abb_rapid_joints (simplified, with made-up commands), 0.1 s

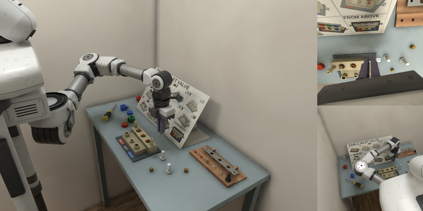R joints -55 108 81 120 71 88 -77, 641 -60 98, 1 0 -100, 17 -99 0, 6. Torso joints 544. Base. Camera 208 -750 646, 46 75 -47, 86 -51 1
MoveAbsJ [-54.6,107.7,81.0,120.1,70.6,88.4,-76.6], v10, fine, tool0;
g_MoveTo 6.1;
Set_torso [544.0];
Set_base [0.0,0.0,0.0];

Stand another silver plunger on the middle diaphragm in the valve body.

MoveAbsJ [-62.8,106.9,78.4,125.4,69.6,89.3,-74.1], v400, fine, tool0;
g_MoveTo 3.8;
Set_base [-0.1,0.2,0.0];
